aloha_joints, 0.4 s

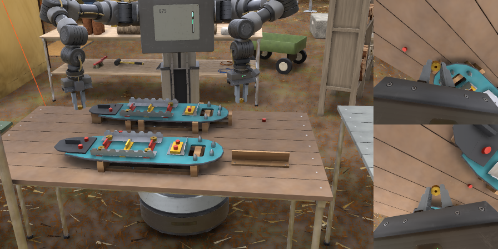R joints 108 44 -122 91 -70 12 -76, 552 -396 131, 1 -1 -100, -52 86 -1, 21. L joints 105 33 -116 103 -71 8 -3, 525 264 131, 0 1 -100, 33 -94 -1, 22. Torso joints 730. Base. Camera 2114 62 734, -91 -1 -41, 0 100 -3
[1.834, 0.583, -2.021, 1.795, -1.235, 0.148, -0.049, 0.20, 1.878, 0.767, -2.133, 1.586, -1.226, 0.202, -1.322, 0.19, 0.730, 0.000, 0.000, 0.000]

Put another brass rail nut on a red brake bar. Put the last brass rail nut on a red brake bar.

[1.805, 0.373, -1.961, 1.804, -1.231, 0.148, 0.879, 0.00, 1.919, 0.756, -2.134, 1.954, -1.185, 0.117, -1.685, 0.00, 0.731, 0.000, 0.000, 0.000]
